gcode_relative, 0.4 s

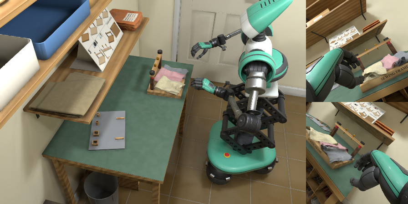R 433 -226 94, 49 31 -81, 69 42 58, 29, tips 15 25 124, 21 69 125, 4 69 125, -12 69 121, -27 71 110. L 388 115 99, 83 -20 -52, -53 1 -85, 29, tips 15 -25 124, 21 -69 125, 4 -69 125, -13 -70 122, -28 -72 109. Base. Camera 283 1598 1286, 19 -71 -67, -97 -26 0

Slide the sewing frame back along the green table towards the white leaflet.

T1 G91 G1 X-3.9 Y16.6 Z-4.0 A0.1 B-0.5 C-1.2 S19.1
T1 M100 (thumb) -0.4 6.6 -0.3
T1 M100 (index) 0.0 -4.1 0.0
T1 M100 (middle) 0.0 -4.9 0.0
T1 M100 (ring) 0.0 -5.1 0.0
T1 M100 (little) -0.1 -4.2 0.0
T2 G91 G1 X2.2 Y0.2 Z-7.0 A1.1 B1.4 C-0.5 S19.3
T2 M100 (thumb) 0.0 -4.9 0.0
T2 M100 (index) 0.0 4.9 0.0
T2 M100 (middle) 0.0 5.1 0.0
T2 M100 (ring) 0.0 6.1 0.0
T2 M100 (little) -0.7 5.1 0.4
